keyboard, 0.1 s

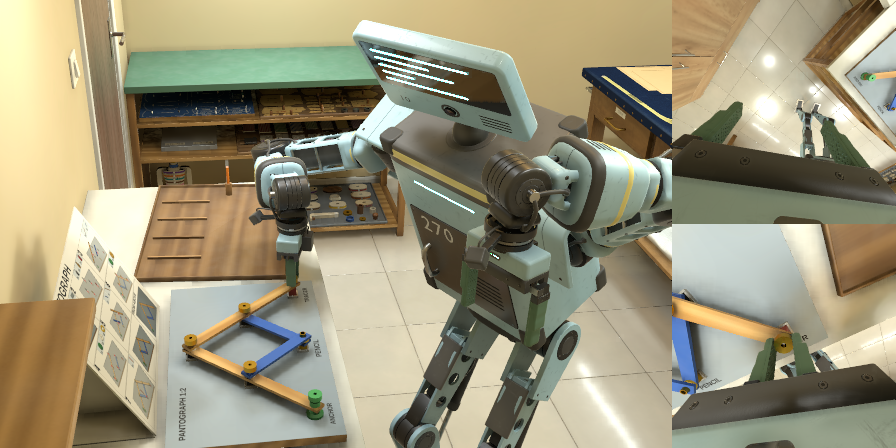R -82 998 1604, 0 100 0, 14 0 99, 23. L 240 679 994, 0 100 0, -61 0 79, 110. Base. Camera 1067, 1 47 88, 100 -1 0

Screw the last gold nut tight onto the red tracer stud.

R> e11 x8
